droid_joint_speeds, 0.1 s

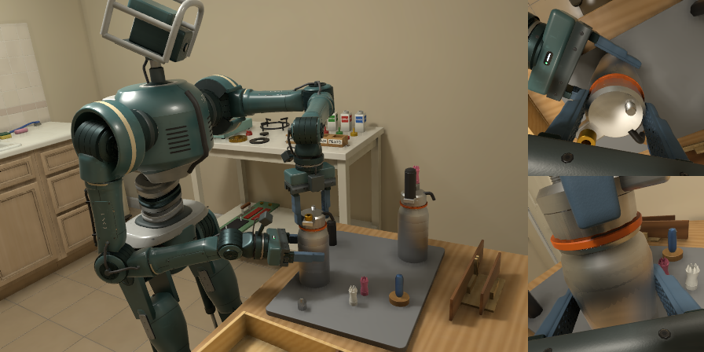R joints -7 4 -26 110 -157 23 -21, 463 7 104, 81 57 -17, 57 -82 -1, 75. L joints 91 14 -94 88 -88 87 -145, 458 5 191, -1 0 -100, 63 78 0, 61. Torso joints 476. Base. Camera 909 -864 631, -52 79 -32, 85 53 -9

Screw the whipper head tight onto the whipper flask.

[0.00, 0.00, 0.00, 0.00, 0.00, 0.00, 0.00, 0.40, -0.01, 0.00, 0.02, 0.00, -0.02, 0.00, -1.04, 0.53, 0.000, 0.000, 0.000, 0.00]
